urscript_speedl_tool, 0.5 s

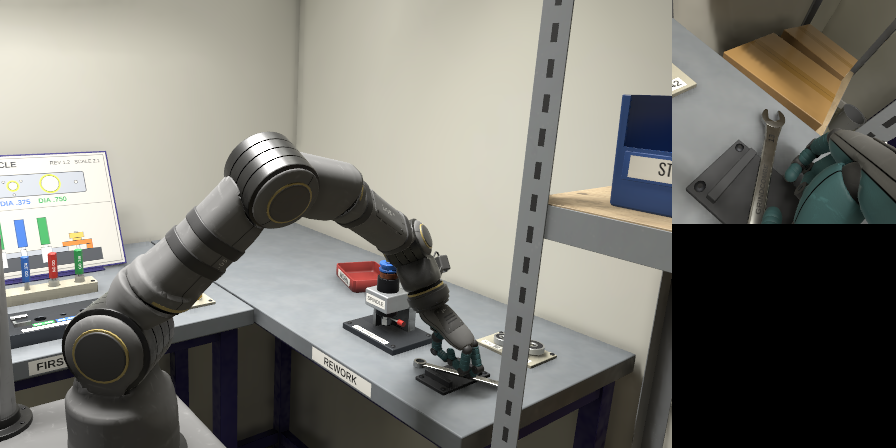R 205 447 884, 5 96 29, 63 19 -75, 16, tips 14 19 90, 14 60 91, 5 36 62. Base. Camera 466, 1 24 97, 100 -4 0

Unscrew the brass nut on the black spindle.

speedl(in_tool([0.013, -0.013, -0.060, 0.00, 0.00, 0.00]), a=5)
rq_move(202)
set_thumb([0.000, 0.000, 0.000])
set_index([0.000, 0.000, 0.000])
set_middle([0.000, 0.000, 0.000])
set_base([0.000, 0.000, 0.000])
